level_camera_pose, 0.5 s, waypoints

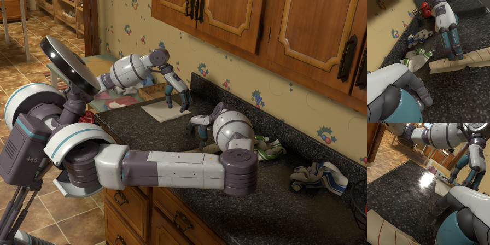R 112 971 1631, -9 98 15, -53 -17 83, 61, tips 21 17 153, 30 99 155, 6 99 154. L 20 921 1863, 0 100 0, -89 0 46, 45, tips 21 -26 153, 30 -91 155, 6 -91 154. Base. Camera 1957, 3 47 88, 100 -6 0
R528743658491598515447483583061t500500500i500500500m500500500 L505730716500600500411500546045t500500500i500500500m500500500 B500500500

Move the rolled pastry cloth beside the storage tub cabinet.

R528749656494599511450488585062
